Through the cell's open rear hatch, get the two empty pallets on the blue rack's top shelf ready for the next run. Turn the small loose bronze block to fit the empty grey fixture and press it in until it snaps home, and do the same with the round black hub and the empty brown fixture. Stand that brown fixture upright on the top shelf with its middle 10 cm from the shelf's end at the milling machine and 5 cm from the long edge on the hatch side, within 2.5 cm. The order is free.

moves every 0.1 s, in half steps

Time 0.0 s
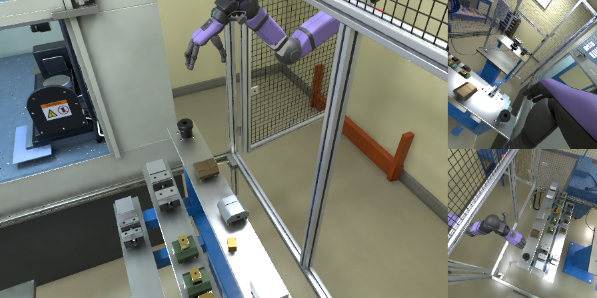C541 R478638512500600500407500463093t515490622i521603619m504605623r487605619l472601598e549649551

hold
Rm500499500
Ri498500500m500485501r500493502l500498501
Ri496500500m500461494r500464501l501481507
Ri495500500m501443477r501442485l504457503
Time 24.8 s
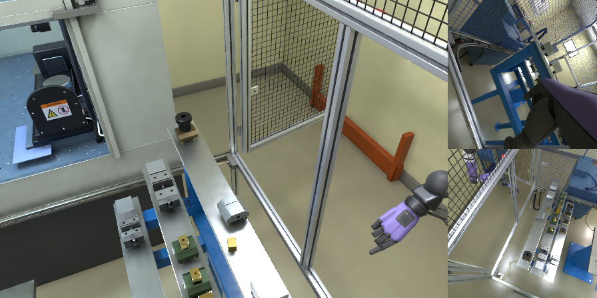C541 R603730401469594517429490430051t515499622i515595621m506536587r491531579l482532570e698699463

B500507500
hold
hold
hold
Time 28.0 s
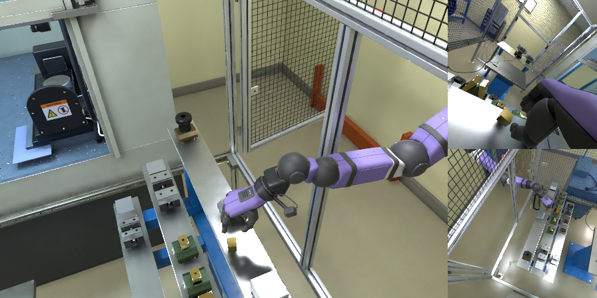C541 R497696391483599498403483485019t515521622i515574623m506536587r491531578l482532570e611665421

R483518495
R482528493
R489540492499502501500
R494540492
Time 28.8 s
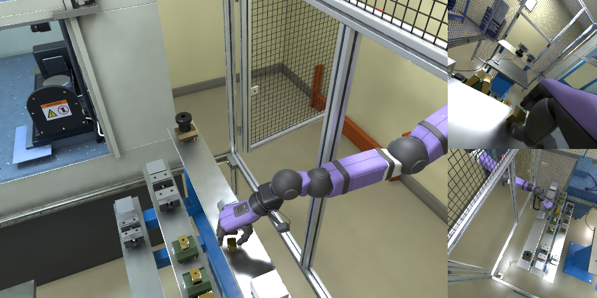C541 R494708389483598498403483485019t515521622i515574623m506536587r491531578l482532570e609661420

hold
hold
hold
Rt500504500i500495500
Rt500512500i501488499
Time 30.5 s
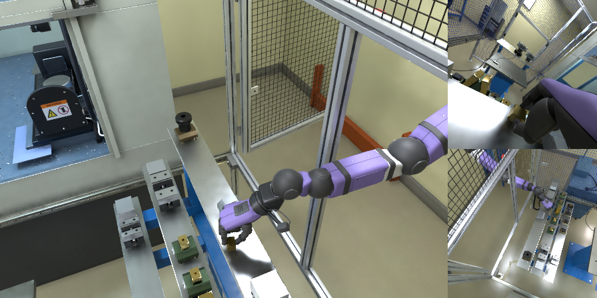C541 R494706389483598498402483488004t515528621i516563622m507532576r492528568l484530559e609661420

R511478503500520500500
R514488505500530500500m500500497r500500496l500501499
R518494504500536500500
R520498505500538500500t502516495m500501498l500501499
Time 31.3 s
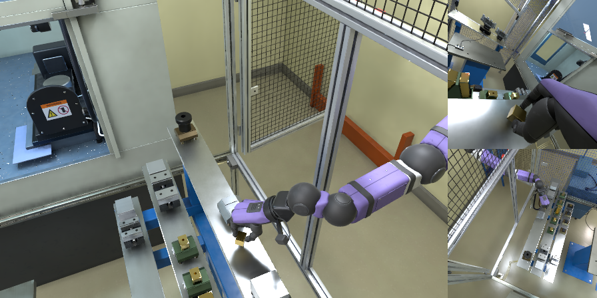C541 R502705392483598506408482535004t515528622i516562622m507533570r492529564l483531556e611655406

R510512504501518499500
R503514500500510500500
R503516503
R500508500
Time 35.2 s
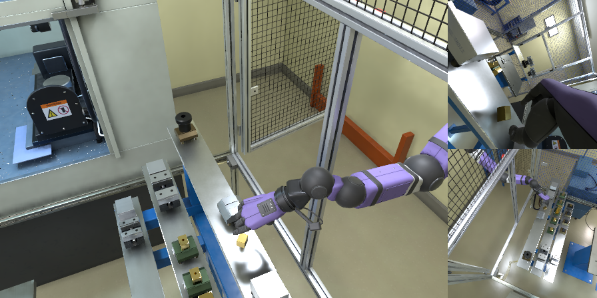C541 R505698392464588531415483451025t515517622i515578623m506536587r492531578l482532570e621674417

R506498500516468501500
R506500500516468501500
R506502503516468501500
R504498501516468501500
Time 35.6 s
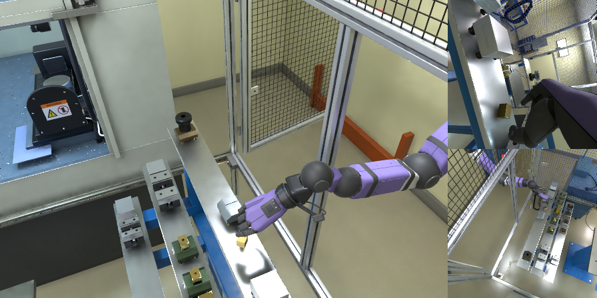C541 R506697392457584533427489432025t515517622i515578623m506536587r492531578l482532570e622677422

R506500500517470500500
R503500500514474500500
R503500500511478500500
R501500501508484500500
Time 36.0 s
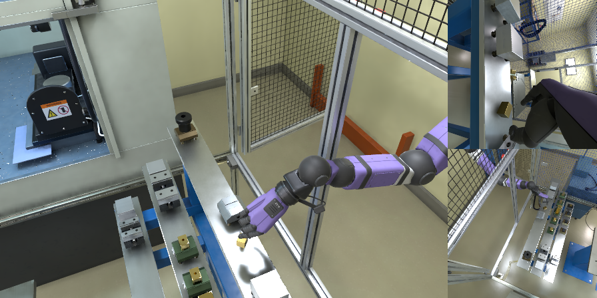C541 R506697392449580532443497418025t515517622i515578623m506536587r492531578l482532570e621677425

R501500499506488500500
hold
hold
hold
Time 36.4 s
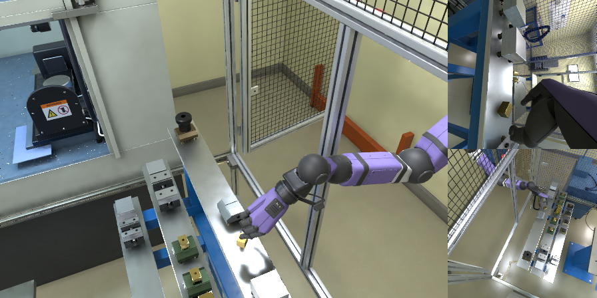C541 R507697392447579531449500414025t515517622i515578623m506536587r492531578l482532570e621677426

hold
R490504496500498500500
R479510493500496500500
R474522492500496500500
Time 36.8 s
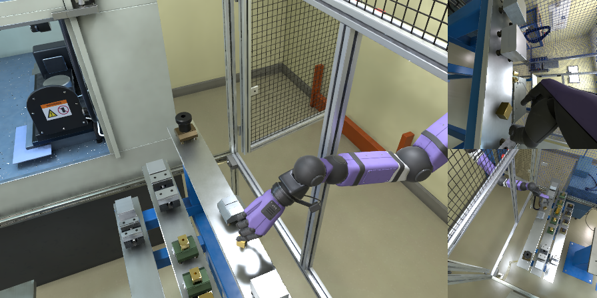C541 R504698392447579531451500413025t515517622i515578623m506536587r492531578l482532570e619675426

R477536492500496500500
R487540493
R496532499499498501500
R501522499
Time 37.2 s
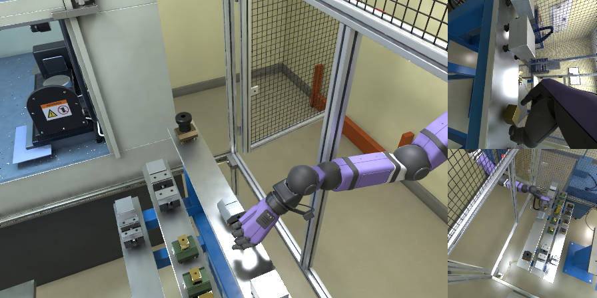C541 R501706390446579529452500412025t515517622i515578623m506536587r492531578l482532570e618674426

R501516501
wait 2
R500500500
hold
Rt500505500i500496500
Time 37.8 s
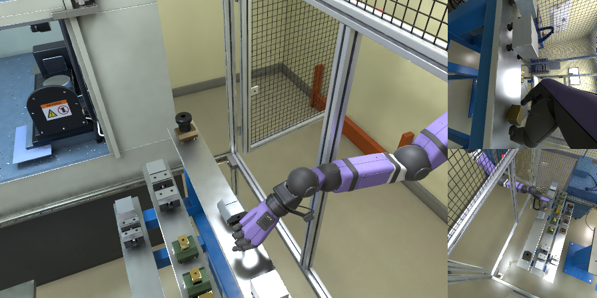C541 R501707390446579529452500412025t515517622i515578623m506536587r492531578l482532570e618674426

Rt500512500i500488500
Rt500512500
Rt500505499i501491499
Ri500498499m500500499r500500499l501500500
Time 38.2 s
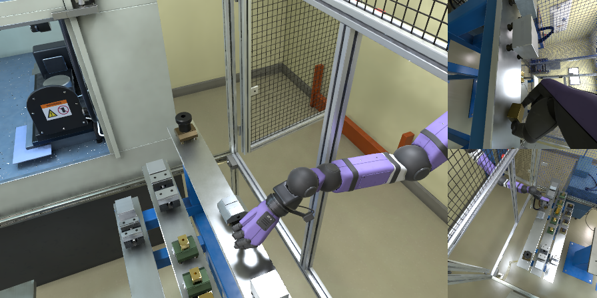C541 R502707390446579529452500412012t515525622i516568623m506536587r492531578l482532570e618674426

Rt501506497i501493499m500498496r500499496l501499497
Rt501511496i501490498l502499496
Rm500498496r500499496
Rt500512497i501488498m500498496r500499496l502500496
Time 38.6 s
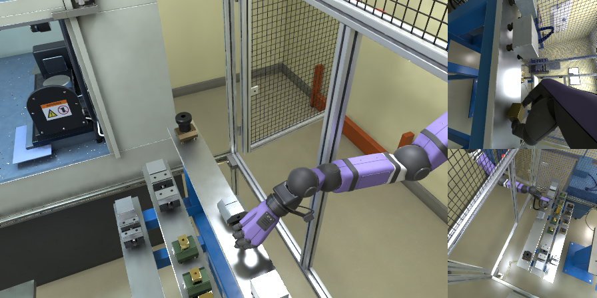C541 R502708390446579529452500412009t516526621i515567623m506534582r492530575l483531566e618674426

Rm501498496r500499496l501499496
Rm501499496r500499496l501499496
R500496500i502487497m500499496r500499496l501499496
R500478500m500499496r500499496l501500497
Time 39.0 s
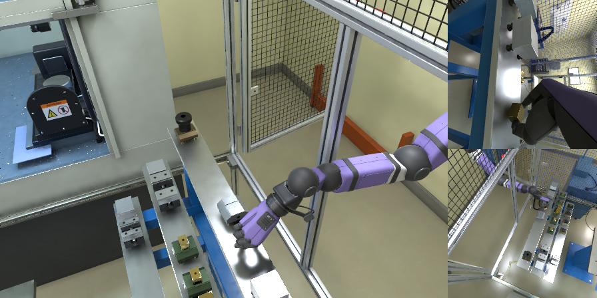C541 R502707390446579529452500412008t515526621i515567623m507533577r492529570l484530561e618674426

R499456501500502500500m500499496r500499496l500500497
R496436507500508500500i502488498m500499496r500499496
R496430516500516500500
R492448526500524500500m500500497r500500497l500501499
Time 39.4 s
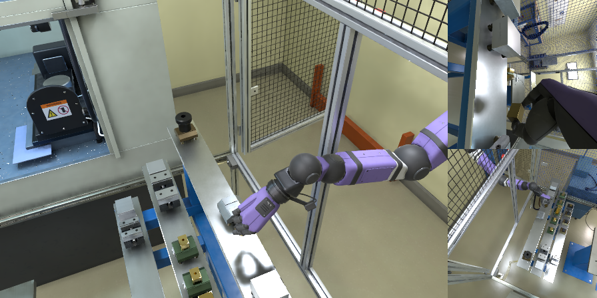C541 R501694393448579533445499416008t515526621i516567623m507532573r492528567l483530558e617673425

R490476533500532500500
R491494538500536500500
R489498540499538501500m500501498r500501498
R488498541499538501500
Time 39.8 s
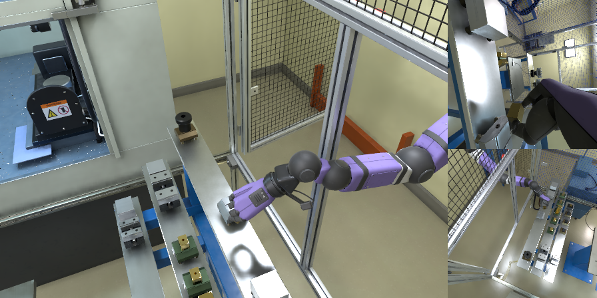C541 R499692402458579544425498433008t515526621i516567623m507532570r492528565l483531557e616670420

R488500541501538501500
R488498541503538500500
R488498541501536499500
R489498537500532500500
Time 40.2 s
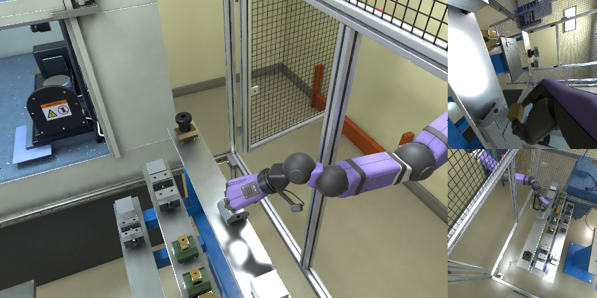C541 R497692411471579554411498455008t515526621i516567623m507533570r492529564l483531557e612663415

R492500531501526501500
R495500523501520501500
R496498516500514500500
R499506507
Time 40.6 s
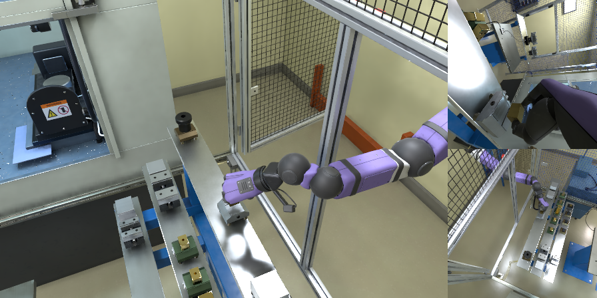C541 R496692415478579557405498467008t515526621i516567623m507533570r492529564l483531557e608657413

R499510501
R500510500
R499504499
R500502500
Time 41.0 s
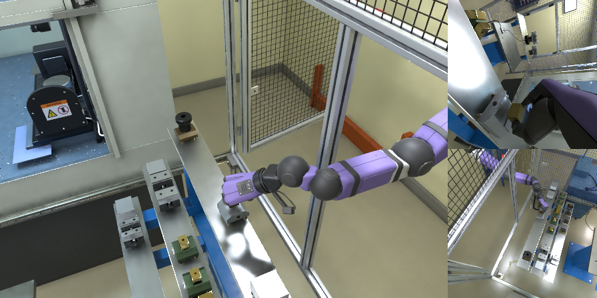C541 R496694415478579557405498467008t515526621i516567623m507533570r492529564l483531557e608657414

hold
hold
R499504504496502499500t501511497r499500498l501500500
R499508510492504500500
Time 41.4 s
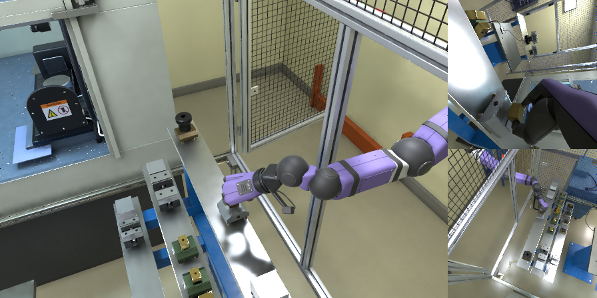C541 R496695416479581556405498468008t515526621i516567623m507533570r492529564l483531557e608657414

R499508510493504499500
R500508503
R499504499
R500508500
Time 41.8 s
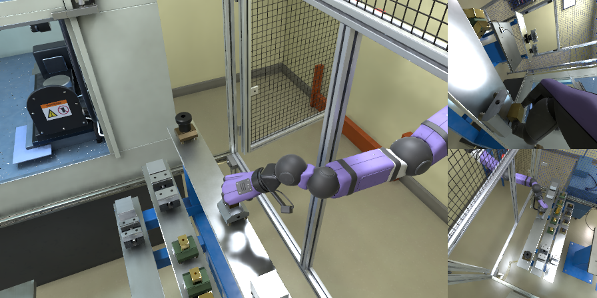C541 R496696417480582554405497470008t515526621i516567623m507533570r492529564l483531556e608657415

hold
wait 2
R501504499t503522493i503476493m500500502r500501500l501500502
R503506500t505535484i506462484
R503510500500502500500t507540479i509458479m500500501
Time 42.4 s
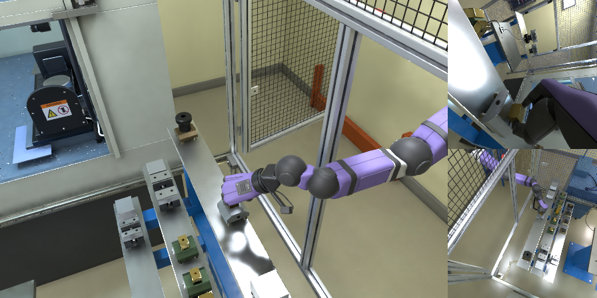C541 R496697417480582554405497470007t515527621i515566623m507533571r492529565l483531557e608658415

R504516501t507542478i509456479r500500498
R507522501500502500500m500500499l501500500
R509526503500504500500i509457479
R509530503i509455478m500500499
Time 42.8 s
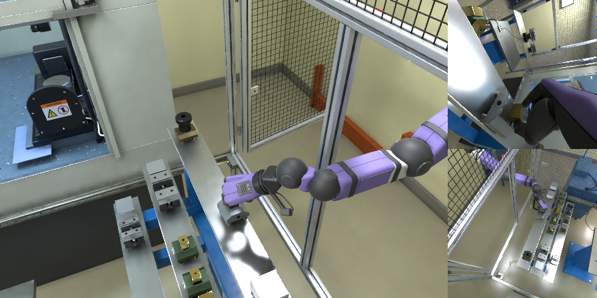C541 R496697417480582554404495472006t512529621i515567623m507533571r492529564l483531557e609658415

R509534503500502497500
R509536503501502496500t509540478
hold
R506524506500498494500
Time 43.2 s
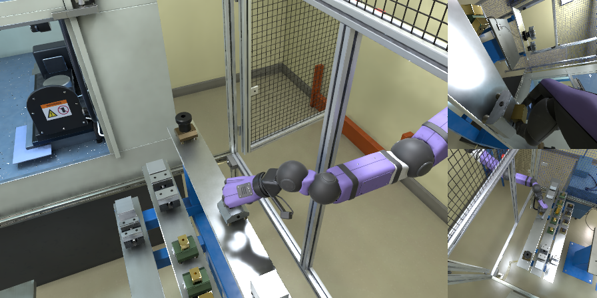C541 R496698416481581555404495474006t508529620i515566623m507533570r493529564l483531557e609658414

R503510506499496496500
R500500506500494497500
R499494504501494499500
R497490503
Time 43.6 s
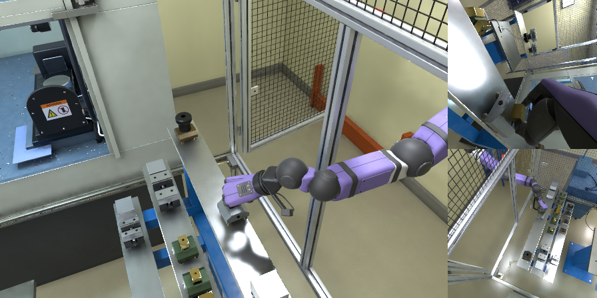C541 R496698416480582554405496470006t511529620i516567623m507533570r493529564l483531557e609658415

R497488503
hold
hold
hold
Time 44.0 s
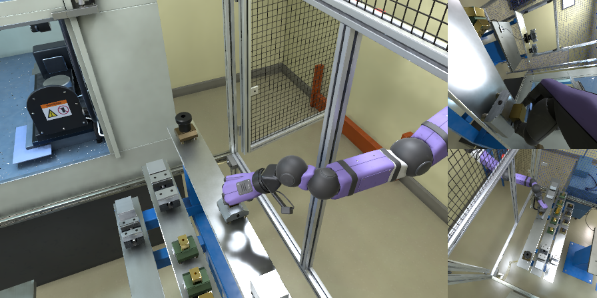C541 R496697417480582554405497470006t512529621i516567623m507533570r493529564l483531557e608658415

hold
R497500497t505532486i505464486
R499502499t501512497i501487498r500500499l500501500
Rt500499500i499501500r500500501l500500501
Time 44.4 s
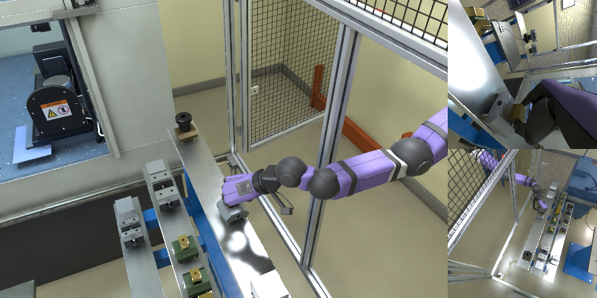C541 R496697417480582554405497470007t512528621i517567623m507533570r493529564l483531557e608658415

R500496500t500498500i499502500r500500501l500499500
R499496499t501498499i500504500r500500499l500499500
R500496500t500498499i500504500r500500499
R501492499t502489500i500511500m500500506r500500504l500500503
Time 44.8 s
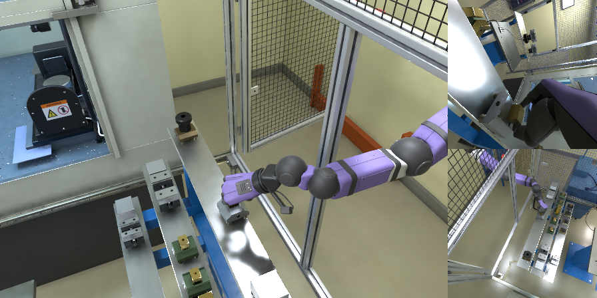C541 R496696417480582554405496470013t512524621i516570623m507533570r493529564l483530557e608658415

R501484499t502489501i499509500m500501505r499499506l500501508
R503468500t502493501m499502511r499501509
R507450501m499501505r499501504l500500506
R517432503t501501500m500501503r500501503l500501507
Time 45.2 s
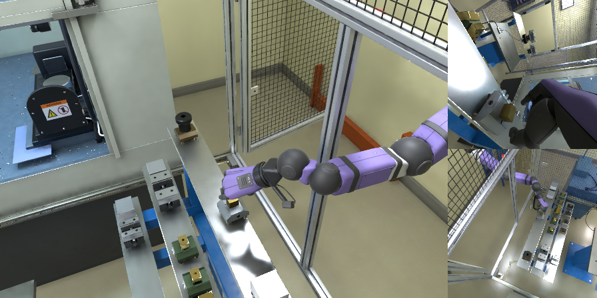C541 R496689417480582554405496470027t514514622i515579623m506534580r492529573l482531564e608657414

R528422505m500501503r500501503
R534424505r500501503l500502504
R533434504500500497500m500501503r499501502l500501502
R527448504m500501503r499501502l500501502
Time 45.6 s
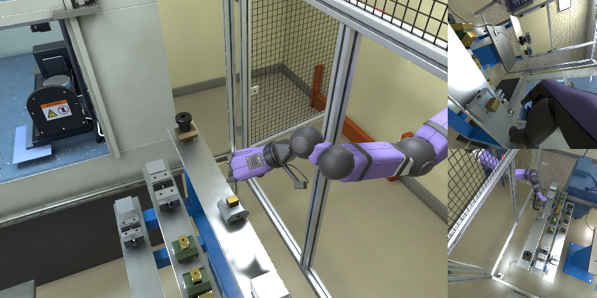C541 R503674418479582554405496469027t515515622i515579623m506535583r492531577l482532569e608655412

R520460503m500501503
R513478501m500501503
hold
hold
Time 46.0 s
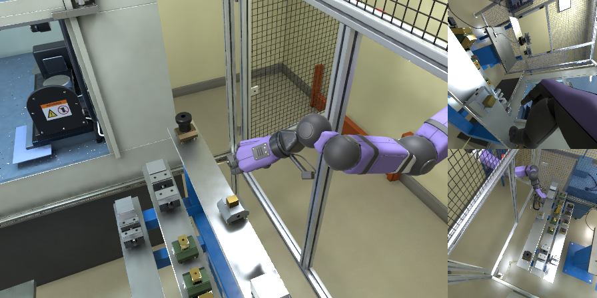C541 R506668418480582554405497469027t515515622i515579623m507536586r491531579l481532571e607652411

hold
hold
hold
hold
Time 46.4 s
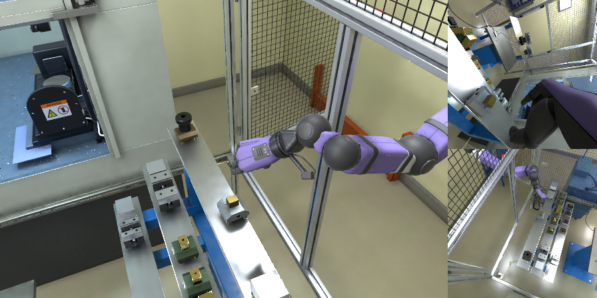C541 R506668418480582554405497470027t515515622i515579623m507536586r491531579l481532571e607652411

hold
hold
hold
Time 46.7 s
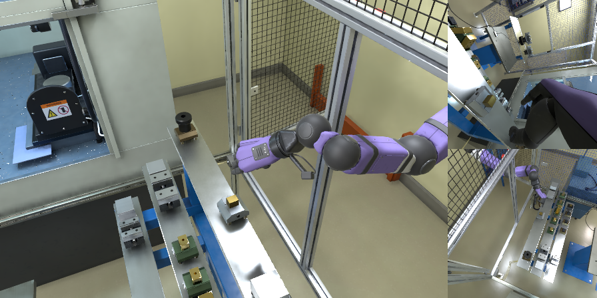C541 R506668418480582554405497470027t515515622i515579623m507536586r491531579l481532571e607652410

hold
hold
hold
hold
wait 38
done
